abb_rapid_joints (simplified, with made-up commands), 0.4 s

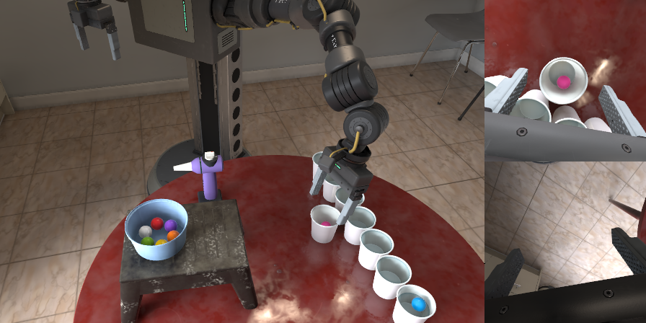R joints 150 -12 -131 93 -28 56 -156, 455 42 298, 0 0 -100, 0 100 0, 110. L joints -50 119 11 55 -46 48 -119, 485 732 108, 22 -14 -97, -52 -85 1, 90. Torso joints 569. Camera 1097 883 734, -65 -40 -64, -52 85 0
T_ROB_R: MoveAbsJ [149.8,-11.5,-131.1,92.6,-28.0,55.6,-155.7], v10, fine, tool0;
T_ROB_R: g_MoveTo 110.0;
T_ROB_L: MoveAbsJ [-50.4,119.0,10.7,55.1,-45.6,47.8,-118.9], v10, fine, tool0;
T_ROB_L: g_MoveTo 89.8;
Set_torso [569.1];

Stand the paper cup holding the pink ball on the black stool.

T_ROB_R: MoveAbsJ [149.8,-11.6,-131.2,92.5,-28.0,55.6,-155.7], v10, fine, tool0;
T_ROB_L: MoveAbsJ [-52.5,118.4,11.9,55.6,-43.9,46.4,-117.8], v30, fine, tool0;
